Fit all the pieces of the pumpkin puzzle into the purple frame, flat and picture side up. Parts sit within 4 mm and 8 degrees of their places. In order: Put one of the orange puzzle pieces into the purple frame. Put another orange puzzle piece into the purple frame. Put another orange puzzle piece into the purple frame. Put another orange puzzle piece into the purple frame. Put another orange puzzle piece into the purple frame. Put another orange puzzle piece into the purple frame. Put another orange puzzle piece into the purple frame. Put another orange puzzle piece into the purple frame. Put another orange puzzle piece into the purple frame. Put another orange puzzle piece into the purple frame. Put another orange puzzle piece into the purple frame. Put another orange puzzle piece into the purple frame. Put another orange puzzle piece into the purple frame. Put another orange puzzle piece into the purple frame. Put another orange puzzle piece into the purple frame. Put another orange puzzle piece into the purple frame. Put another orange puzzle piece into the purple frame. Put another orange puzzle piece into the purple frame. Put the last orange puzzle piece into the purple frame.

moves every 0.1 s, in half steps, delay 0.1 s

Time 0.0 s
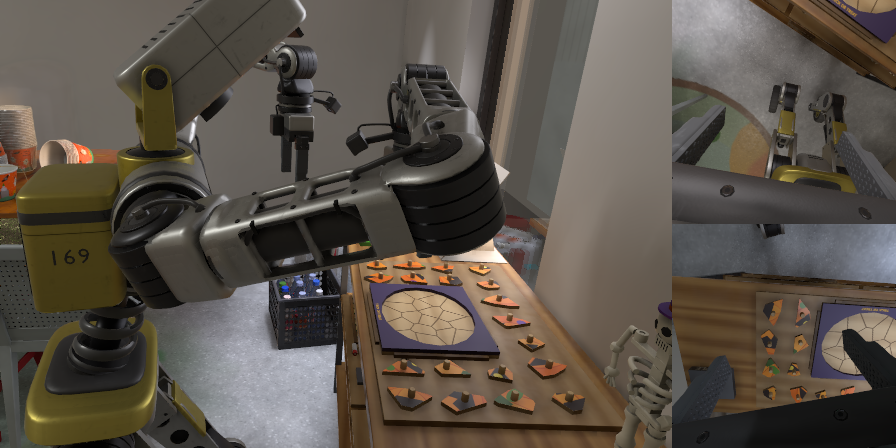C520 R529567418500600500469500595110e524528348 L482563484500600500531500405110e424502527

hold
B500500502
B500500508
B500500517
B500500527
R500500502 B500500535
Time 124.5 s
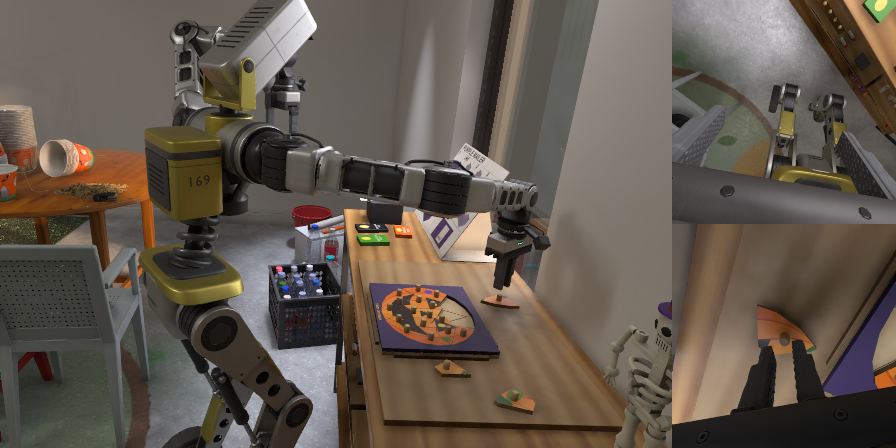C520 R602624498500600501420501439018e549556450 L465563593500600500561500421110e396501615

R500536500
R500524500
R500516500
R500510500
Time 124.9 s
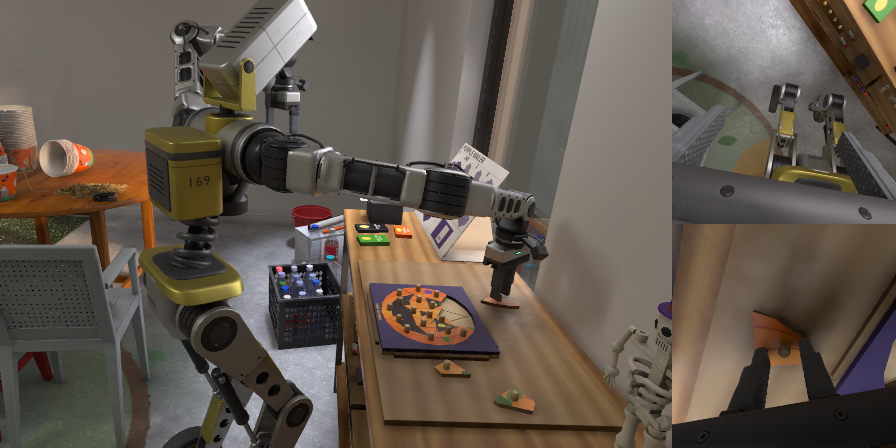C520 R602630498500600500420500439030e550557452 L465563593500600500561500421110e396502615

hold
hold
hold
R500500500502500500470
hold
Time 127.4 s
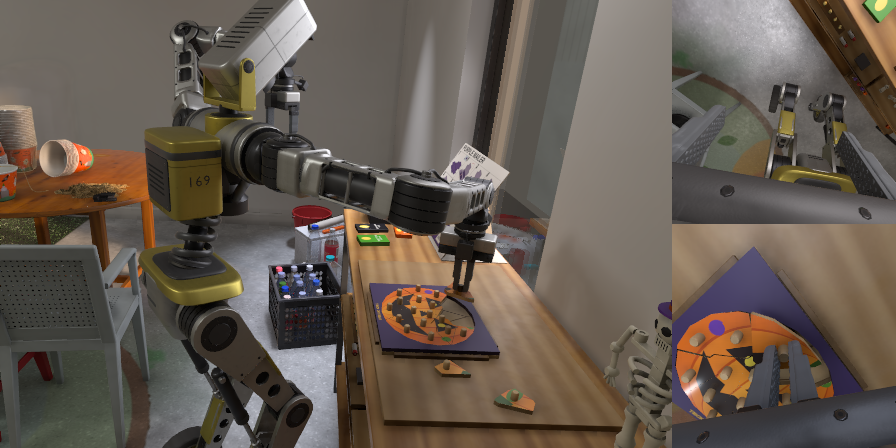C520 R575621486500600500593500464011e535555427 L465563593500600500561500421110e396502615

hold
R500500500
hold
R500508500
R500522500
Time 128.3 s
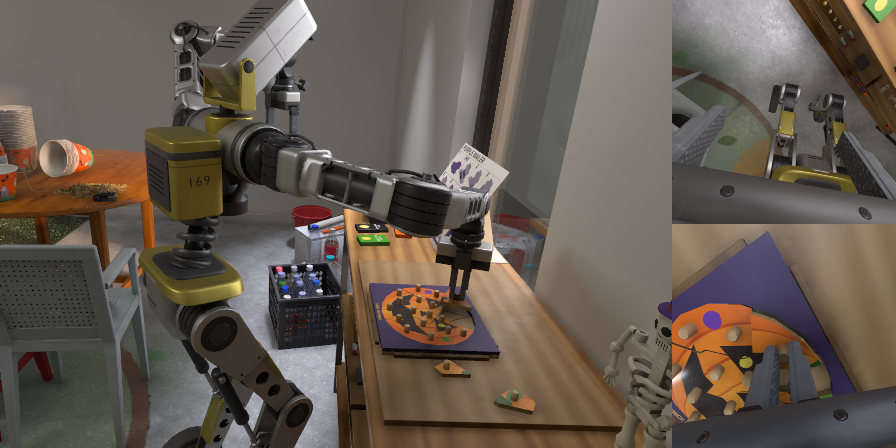C520 R574626486500600500596500471011e535556427 L465563593500600500561500421110e396502615

R502512502
R499510504
R499508504500498500500
hold
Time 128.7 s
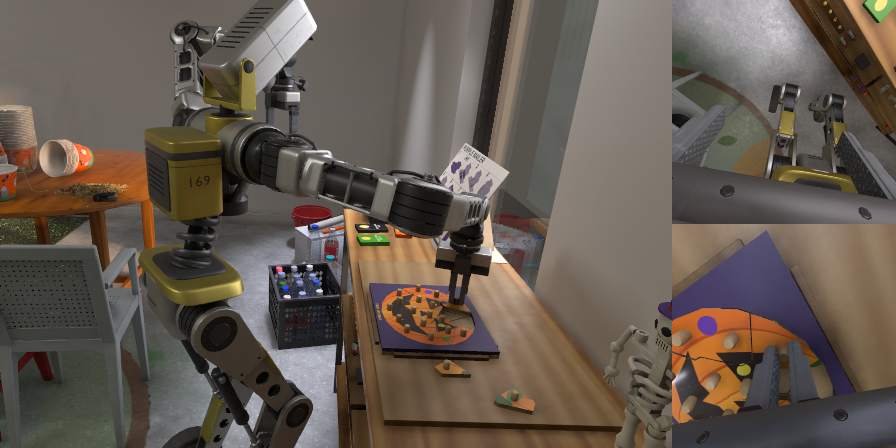C520 R574629486500600500596500471011e536556427 L465563593500600500561500421110e396502615

hold
hold
R500500502500500500510
R500500502500500500507
R500500500
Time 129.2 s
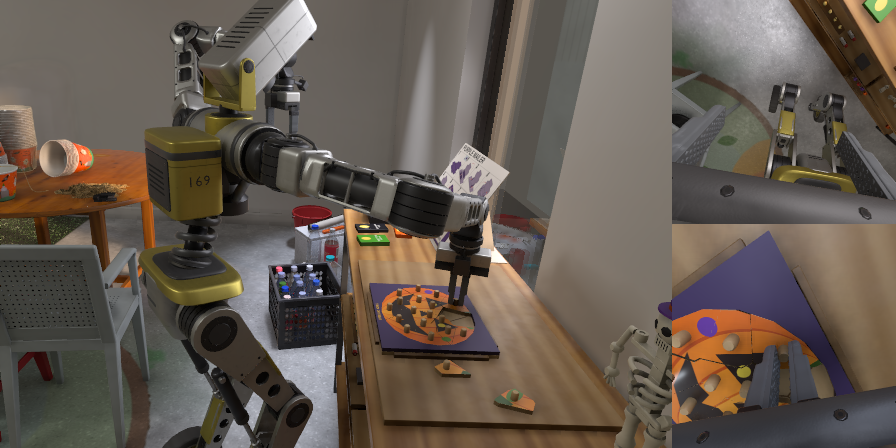C520 R574630486500600500596500472020e536556428 L465563593500600500561500421110e396502615

hold
R500486500
R500460500
R502456488
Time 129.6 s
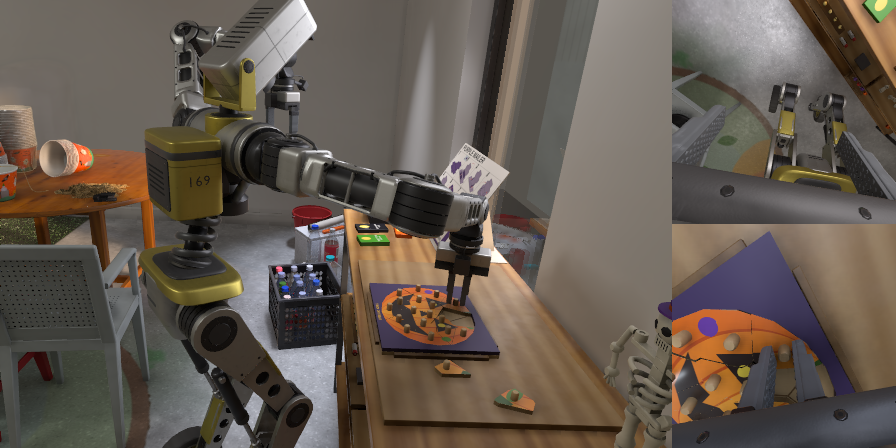C520 R574629486500600500596500472018e536556428 L465563593500600500561500421110e396502615

R503476466
R507494438
R509500408
R512500389
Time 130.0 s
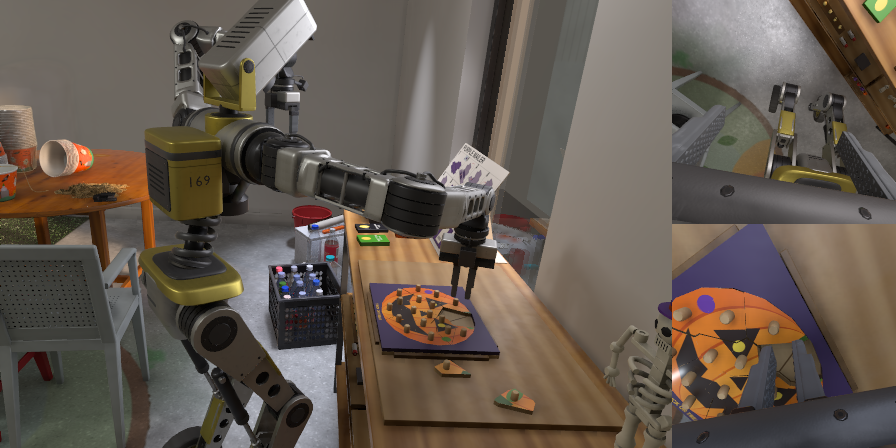C520 R574623479500600500596500472018e531555423 L465563593500600500561500421110e396502615

R513500383
R511502384
R511502384e452498467
R513500385e457500474
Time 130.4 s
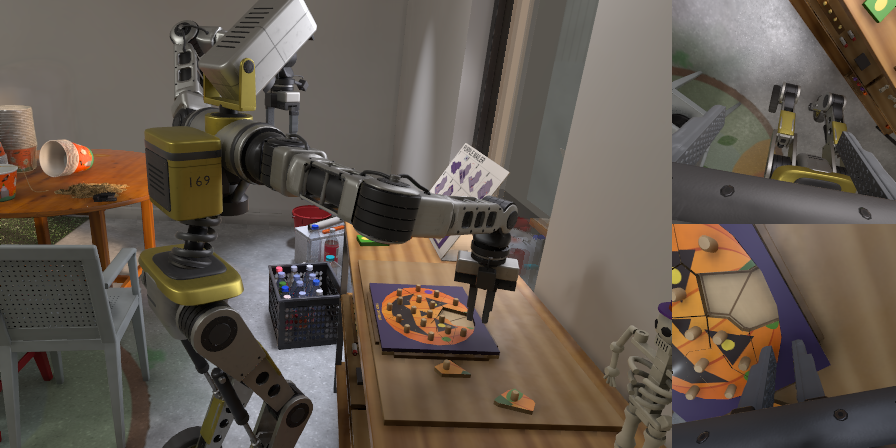C520 R577623455500600500596500472018e520554414 L465563593500600500561500421110e396502615

R513500385e465500479
R511500384e472500484
R513500385e481500489
R511504398e491502495
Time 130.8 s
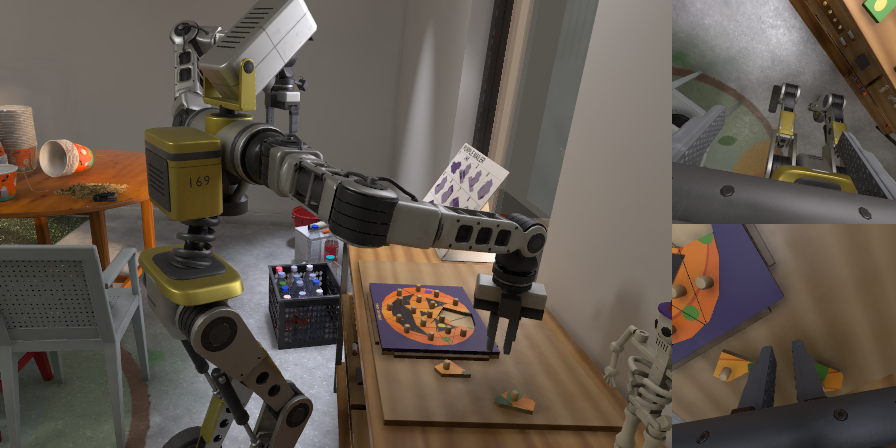C520 R579623430500600500596500472018e512554409 L465563593500600500561500420110e396502615

R507508424
R505508454
R503504482
hold
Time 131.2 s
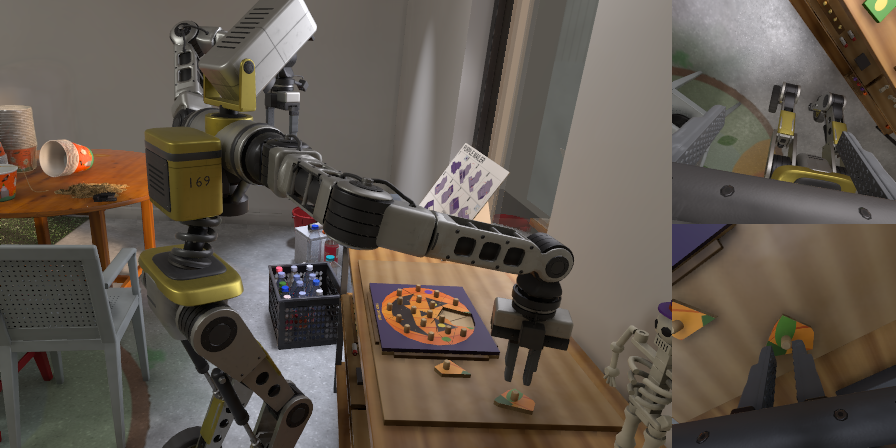C520 R581624413500600500596500472018e511554409 L465563593500600500561500421110e396502615

hold
R500516500500500500512
R500532500
R500534500
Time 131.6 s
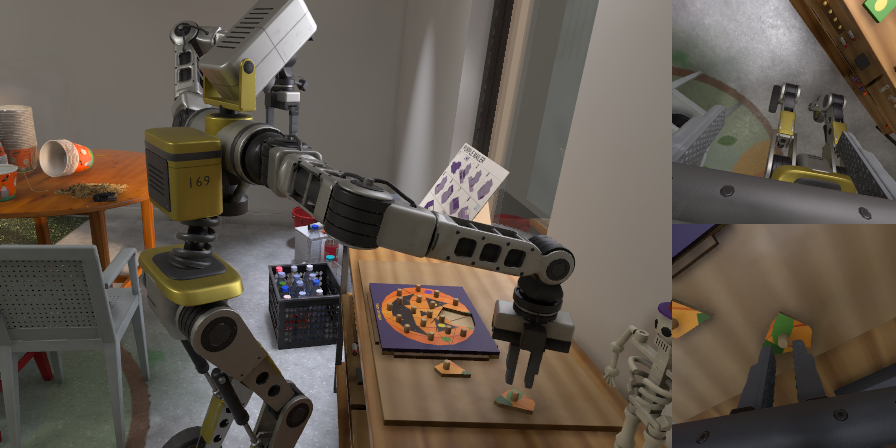C520 R581624413500600500596500472018e511554409 L465563593500600500561500421110e396502615

R500524502
R500516500
R500510500
hold
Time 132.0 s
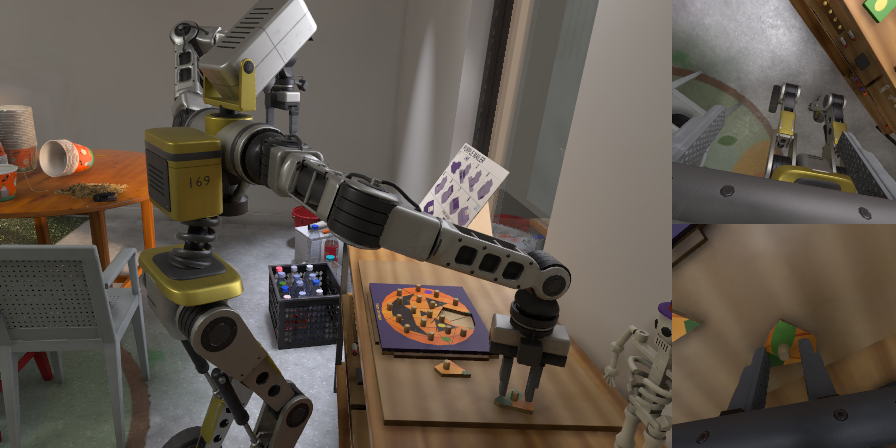C520 R581631413500600500596500472030e513554410 L465563593500600500561500421110e396502615

hold
R500500500
hold
R500500500500500500470
hold
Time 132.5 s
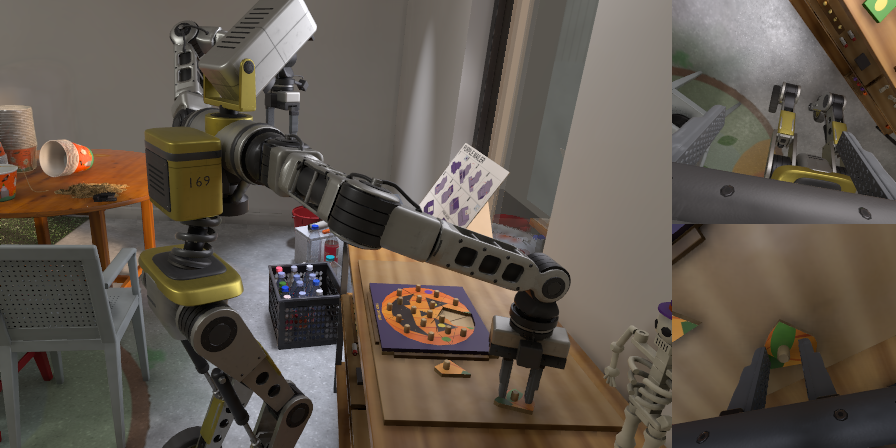C520 R581632413500600500596500472029e513554410 L465563593500600500561500421110e396502615

hold
hold
R500496500
R500474500
R500450502500504500500
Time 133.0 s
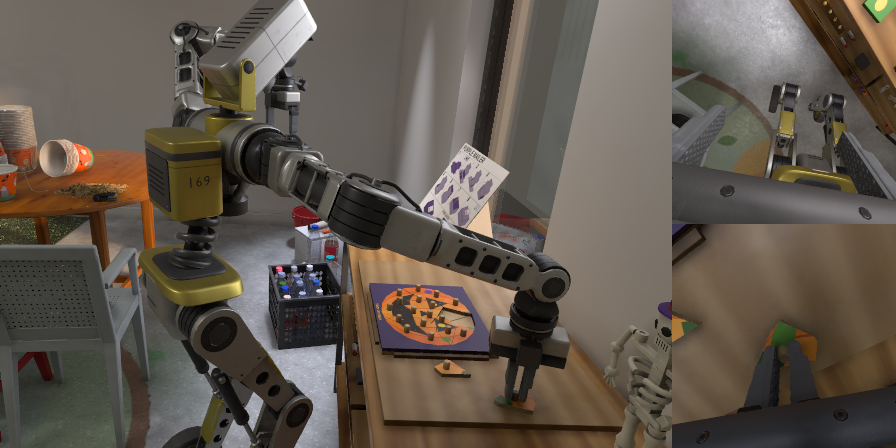C520 R581631413500600500596500472011e513554410 L465563593500600500561500421110e396502615

R498448516500520500500
R495460536500542500500
R493478560500568500500e498502498
R493492578500590500500e506504501
